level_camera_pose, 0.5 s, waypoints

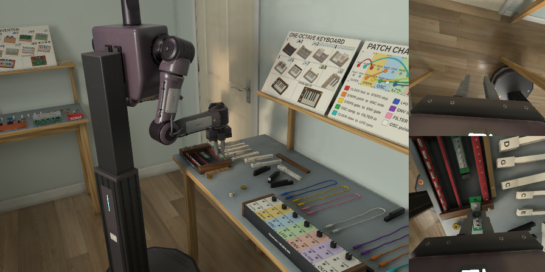R 44 715 1600, 3 100 4, 95 -4 32, 19. L -237 748 2120, 0 100 0, 52 0 -85, 31. Base. Camera 804, -1 37 93, 100 4 0
R511679650503600504595496532019 L441687780500600500552500415031 B500500500

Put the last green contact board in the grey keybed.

R511679650503600504595496532000 B512564574
